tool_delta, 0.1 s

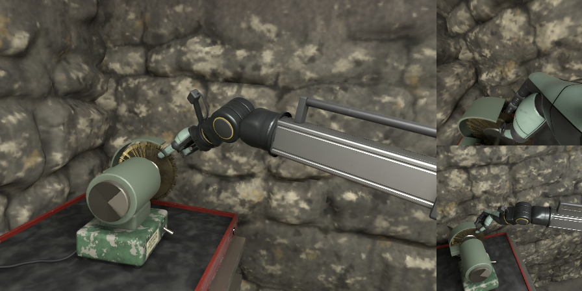R -116 194 775, -79 60 13, 16 0 99, 9, tips 15 29 124, 15 61 126, 7 44 65, -10 42 57. Camera 1344, 2 21 98, 100 -7 0

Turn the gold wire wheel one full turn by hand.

R487500497500504500491t501514496i502486496m500500499r500500500
